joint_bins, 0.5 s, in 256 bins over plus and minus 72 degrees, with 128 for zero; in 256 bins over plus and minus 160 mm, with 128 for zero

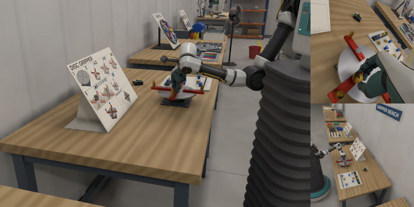R joints 20 -2 88 -40 -100 74, 463 -321 908, 0 0 -100, 12 -99 0, 9, tips 10 34 123, 22 63 125, 6 54 122, -10 43 56, -22 42 51. Torso joints 412. Base. Camera 680 933 1327, -8 -93 -36, -100 9 1

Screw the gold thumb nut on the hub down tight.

134 128 119 128 119 145 1 119 129 129 128 129 129 127 124 126 128 128 128 128 128 128 128 128 128 128
